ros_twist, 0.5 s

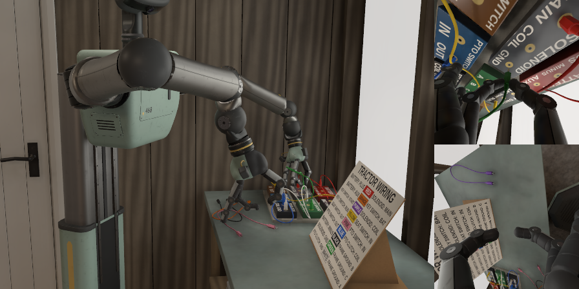R 506 -131 234, 36 9 -93, -88 -28 -37, 22, tips 0 -21 129, 23 102 129, 0 19 131, -23 102 130. L 433 652 93, 29 -26 -92, 52 85 -8, 4, tips 0 12 144, 23 -78 145, 0 -10 146, -23 -79 145. Base. Camera 825 -1216 606, -37 91 -19, 92 38 1

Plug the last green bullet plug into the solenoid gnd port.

right_twist: {linear: {x: 0.000, y: 0.000, z: 0.000}, angular: {x: 0.00, y: 0.00, z: 0.00}}
right_gripper: {position: 0.022}
right_thumb: {thumb_x: 0.000, thumb_y: 0.000, thumb_z: 0.000}
right_index: {index_x: 0.000, index_y: 0.000, index_z: 0.000}
right_middle: {middle_x: 0.000, middle_y: 0.000, middle_z: 0.000}
right_ring: {ring_x: 0.000, ring_y: 0.000, ring_z: 0.000}
left_twist: {linear: {x: 0.001, y: 0.001, z: -0.024}, angular: {x: -0.01, y: -0.01, z: 0.01}}
left_gripper: {position: 0.000}
left_thumb: {thumb_x: 0.000, thumb_y: 0.000, thumb_z: 0.000}
left_index: {index_x: 0.000, index_y: 0.000, index_z: 0.000}
left_middle: {middle_x: 0.000, middle_y: 0.000, middle_z: 0.000}
left_ring: {ring_x: 0.000, ring_y: 0.000, ring_z: 0.000}
cmd_vel: {linear: {x: 0.000, y: 0.000}, angular: {z: 0.000}}
